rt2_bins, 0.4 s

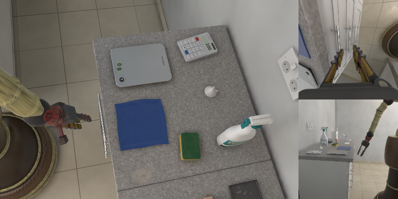R 485 -91 226, 40 12 -91, -91 -7 -41, 34. Camera 534 -436 1315, 19 33 -92, 97 -20 12

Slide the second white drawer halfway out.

0 133 134 73 133 102 111 190
